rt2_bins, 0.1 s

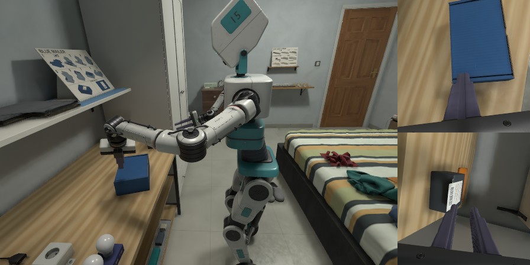R 498 -266 141, 93 23 -28, 27 6 96, 24. L 593 325 167, 32 -37 -87, -88 -45 -13, 0. Base. Camera 105 1000 616, 17 -91 -37, -98 -17 -3

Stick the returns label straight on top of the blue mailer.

0 136 130 118 128 128 129 207 128 128 128 128 128 128 255 128 128 128
